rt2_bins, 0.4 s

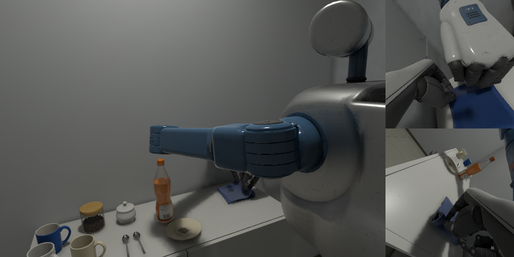R 632 -95 60, 33 0 -94, 0 100 1, 0, tips 22 56 175, 23 78 177, 9 64 89, -15 61 80, -31 59 72. L 730 -104 61, -7 0 -100, -1 100 0, 0, tips 22 -57 175, 23 -80 177, 9 -64 89, -14 -61 80, -31 -59 72. Camera -350 626 636, 90 -39 -21, -40 -91 -5

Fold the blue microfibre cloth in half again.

0 128 121 123 128 128 128 255 128 128 128 128 128 128 128 128 128 128 128 128 128 128 128 128 115 123 128 128 128 255 128 128 128 128 128 128 128 128 128 128 128 128 128 128 128
